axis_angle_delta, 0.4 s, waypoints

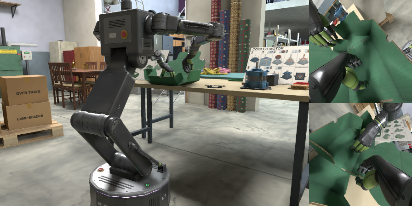R 507 -180 875, 21 -18 -96, 22 97 -13, 17, tips 16 33 122, 21 64 124, 4 66 125, -13 67 122, -27 70 109. L 474 -12 799, 1 6 -100, -1 100 6, 56, tips 15 -11 125, 21 -82 125, 4 -82 125, -13 -83 122, -28 -85 109. Base. Camera -1125 -916 968, 83 53 -18, 54 -84 -1

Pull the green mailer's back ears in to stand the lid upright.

right position: 0.5 0.0 -2.1; rotation: -0.08 -0.99 0.10 0.2; gripper: 2.5; thumb: -0.1 -0.6 0.2; index: 0.0 0.3 0.1; middle: 0.0 0.2 0.1; ring: 0.0 0.0 0.0; little: 0.0 0.0 0.0
left position: -0.2 0.5 -1.7; rotation: 1.00 0.06 0.06 2.8; gripper: 6.1; thumb: 0.0 0.0 0.0; index: 0.0 -0.8 0.0; middle: 0.0 -0.1 0.0; ring: 0.0 0.0 0.0
base: 0.0 0.0 0.0
